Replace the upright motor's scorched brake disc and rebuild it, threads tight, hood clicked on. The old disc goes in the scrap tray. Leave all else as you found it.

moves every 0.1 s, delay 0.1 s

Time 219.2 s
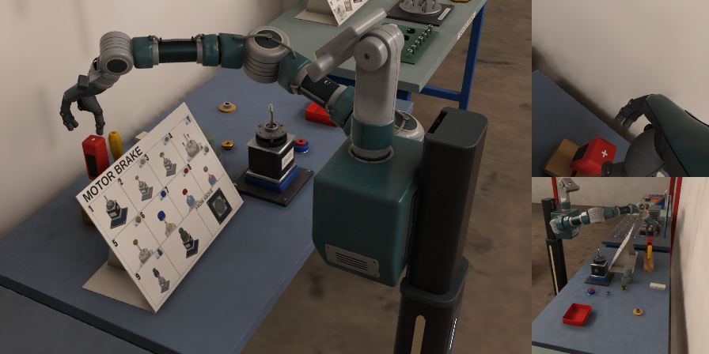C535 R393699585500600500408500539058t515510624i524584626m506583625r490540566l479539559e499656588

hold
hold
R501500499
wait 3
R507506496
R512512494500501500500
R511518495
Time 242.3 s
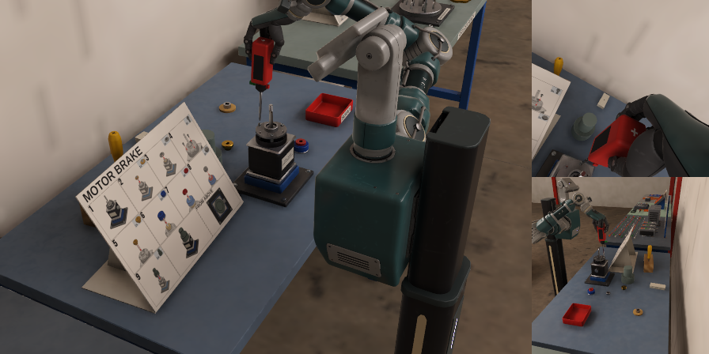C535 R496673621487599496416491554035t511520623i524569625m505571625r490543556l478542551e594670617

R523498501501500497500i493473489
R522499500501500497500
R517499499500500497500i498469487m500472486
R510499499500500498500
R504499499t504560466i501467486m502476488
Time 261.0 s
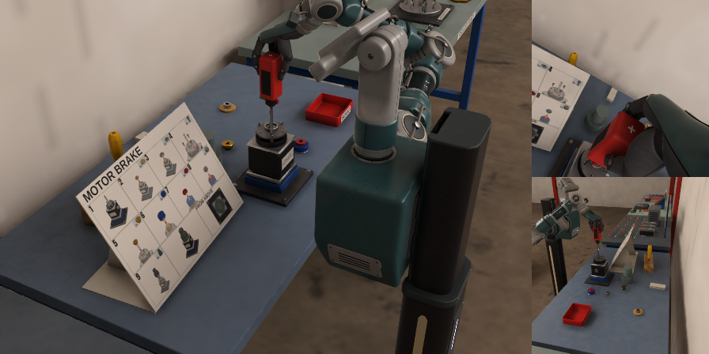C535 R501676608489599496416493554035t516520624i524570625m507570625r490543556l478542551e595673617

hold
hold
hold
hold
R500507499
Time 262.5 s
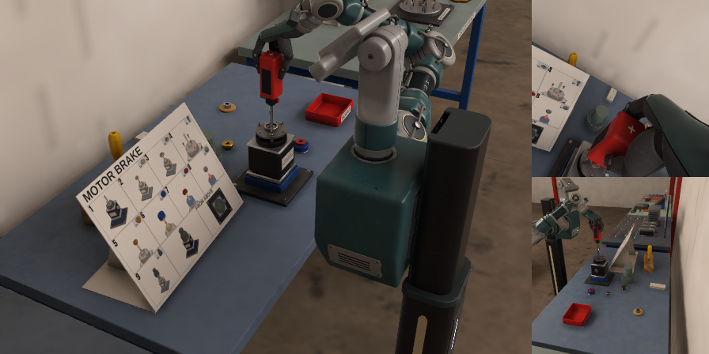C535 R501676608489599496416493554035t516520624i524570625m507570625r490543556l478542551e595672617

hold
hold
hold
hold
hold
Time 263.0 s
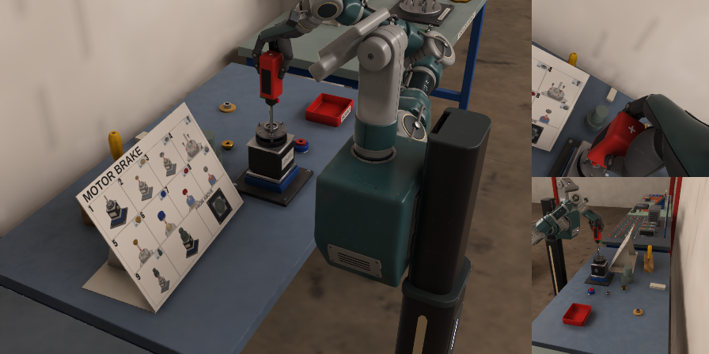C535 R501676608489599496416493554035t516520624i524570625m507570625r490543556l478542551e595672617

hold
R499507499
hold
hold
R500507499
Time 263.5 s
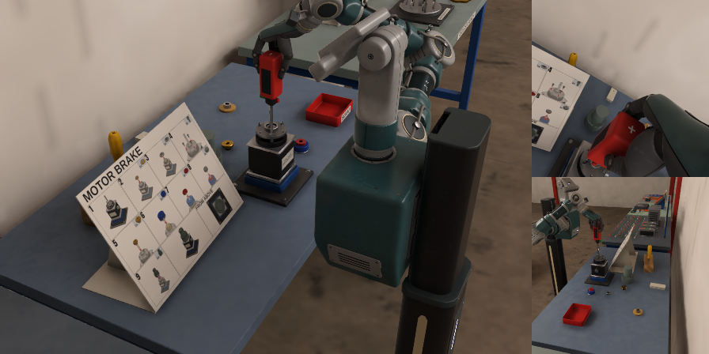C535 R501675608489599496416493554035t516520624i524570625m507570625r490543556l478542551e595672617

hold
hold
R499504499
R499500499
hold
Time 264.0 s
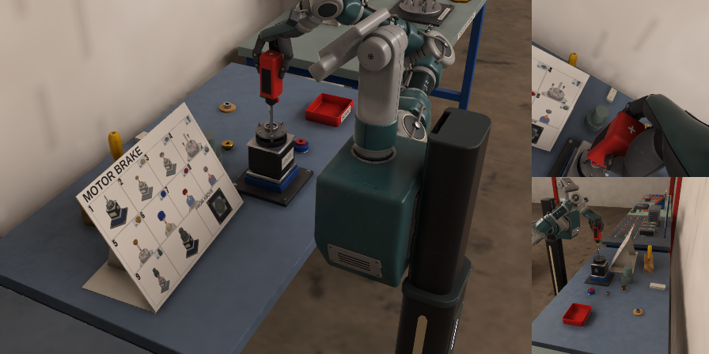C535 R501675608490599496416494554035t516520624i524570625m507570625r490543556l478542551e595672617

R500500498
hold
R501499498
R501496498
R501493498
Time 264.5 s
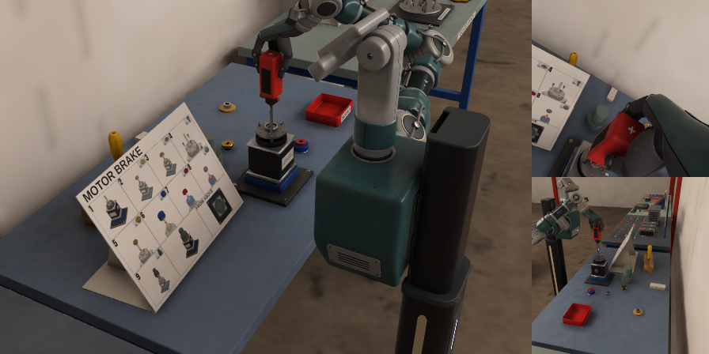C535 R501675608490599495416494554035t515520624i524570625m507570625r490543556l478542551e594672617

R501490498
R501491498
R500494498
hold
hold
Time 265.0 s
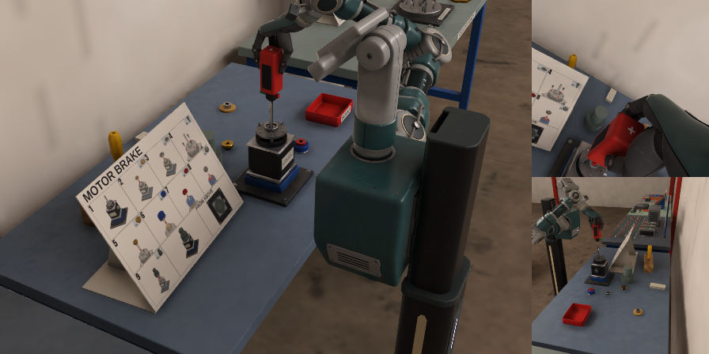C535 R501672608490599496416494554035t515520624i524570625m507570625r490543556l478542551e593670617

hold
R501491498
R500483498
R497478497
R491476496
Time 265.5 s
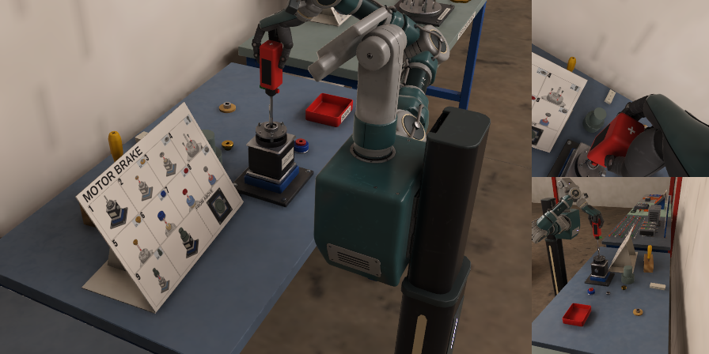C535 R501668608490599495416494554035t515520624i524570625m507570625r490543556l478542551e592669618

R476475493500499500500
R462476489500498500500
R452478486500497500500e461470500
R449478486500497500500e460471497
R449478486500498501500e458473494
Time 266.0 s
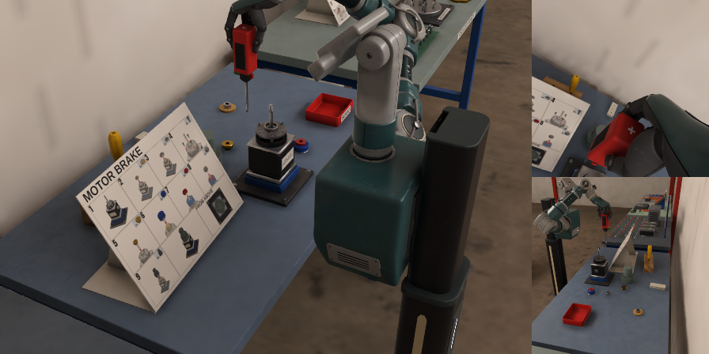C535 R483656604491599495414495552035t515520624i524570625m507570625r490543556l478542551e576656619

R450479486500498501500e457476491
R449479486500497501500t506545482e457478489
R449480486500497501500e456479486
R448484486500497501500e455483484
R447490485e455487482
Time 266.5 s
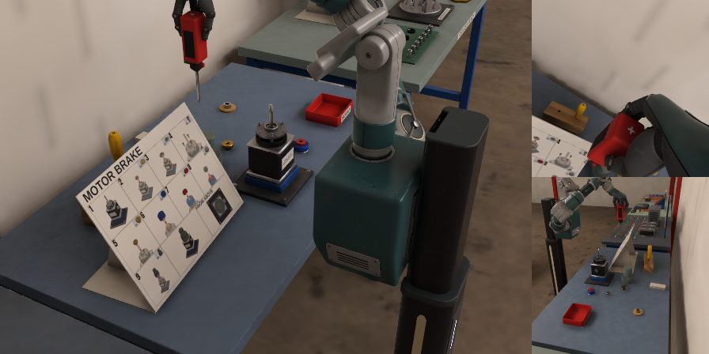C535 R456646597491599494412495547035t515520624i524570625m507570625r490543556l478542551e552643613

R447499486500498501500e456492482
R448508486500497501500e460498483
R454522488
R460533489500498501500
R465540491500498501500
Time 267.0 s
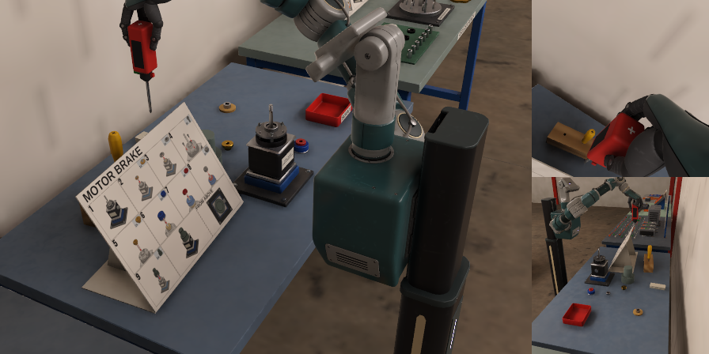C535 R429652591491599493410495544035t516520624i524570625m507570625r490543556l478542551e530639604

R467543491
R467544491500499500500e477518495
R467544491500498500500e476518493
R467543490e476520492
R468543491500498501500e475522491
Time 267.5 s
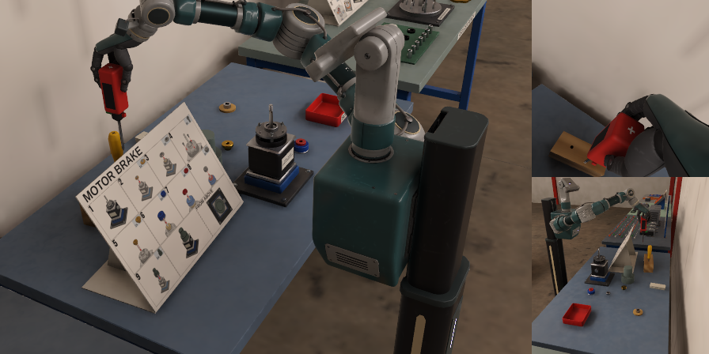C535 R411675587491599492409495540035t516520624i524570625m507570625r490543556l478542551e517648602

R469542491e476522489
R473540493500499501500e478521489
R483532494e484516493
R493523497
R499511498
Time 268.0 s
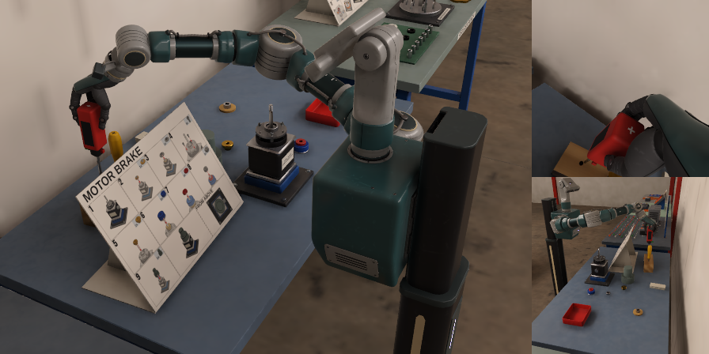C535 R397696584491599492408495539035t516520624i524570625m507570625r490543556l478542551e506659597

R501503499500500500500
hold
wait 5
R501498499
hold
hold
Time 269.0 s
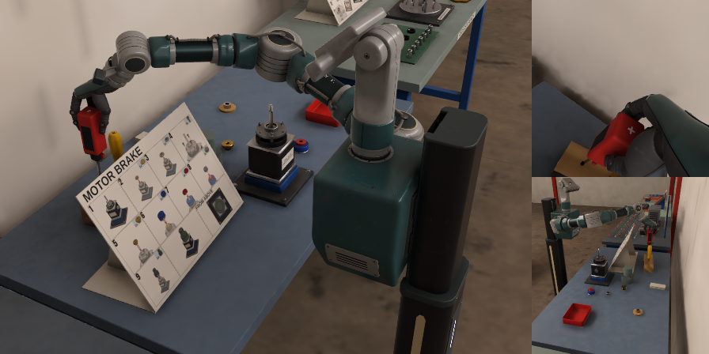C535 R397698584491599492408495538035t516520624i524570625m507570625r490543556l478542551e506660598

hold
R501499498
R500501497499500499500
R500503497
R500505498
R501505499
R501505499
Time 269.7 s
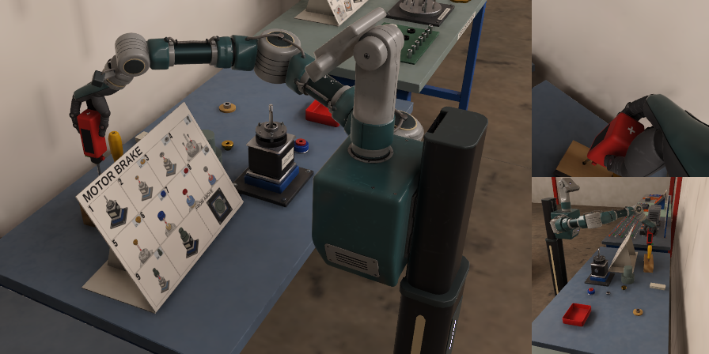C535 R397700584492599491408496539035t516520624i524570625m507570625r490543556l478542551e505661597

R501504498
R501504498
R501504499t506545481
R501504499
R501503498
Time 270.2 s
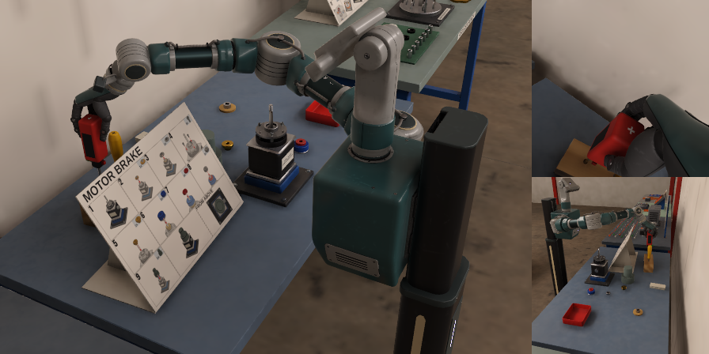C535 R397703584492599491408496539035t516520624i524570625m507570625r490543556l478542551e506663598

hold
hold
hold
R500508499
R500516499
R500523499
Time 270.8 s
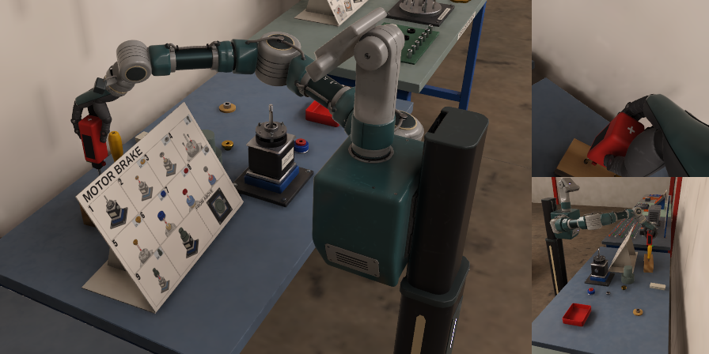C535 R397705584491599491408495538035t516520624i524570625m507570625r490543556l478542551e506664598

R501520499
R501517499
R501515499e498506500
R501510498
R501506498
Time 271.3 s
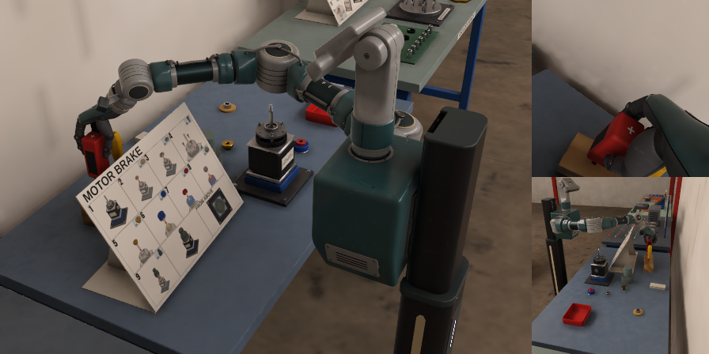C535 R397716584492599491408496538035t516520624i524570625m507570625r490543556l478542551e506669600

R501502499
hold
hold
hold
R500499499
hold
